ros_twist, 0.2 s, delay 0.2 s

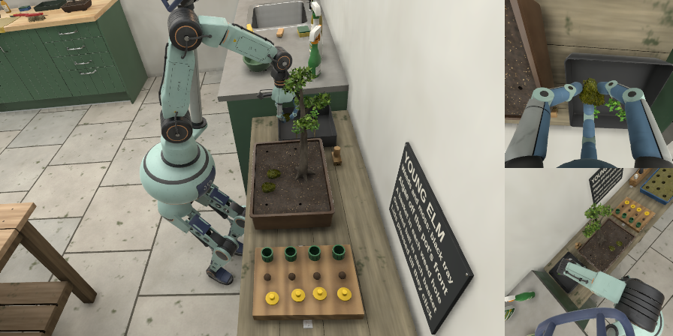R 318 250 135, 3 1 -100, 5 100 1, 25, tips 0 -20 146, 18 10 146, -18 10 146. Base. Camera 772 -783 911, -39 62 -68, 89 43 -12

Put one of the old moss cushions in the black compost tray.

twist: {linear: {x: -0.008, y: 0.224, z: -0.046}, angular: {x: -0.05, y: 0.03, z: 0.75}}
gripper: {position: 0.022}
thumb: {thumb_x: 0.000, thumb_y: 0.000, thumb_z: 0.000}
index: {index_x: 0.000, index_y: 0.000, index_z: 0.000}
middle: {middle_x: 0.000, middle_y: 0.000, middle_z: 0.000}
cmd_vel: {linear: {x: 0.000, y: 0.000}, angular: {z: 0.00}}
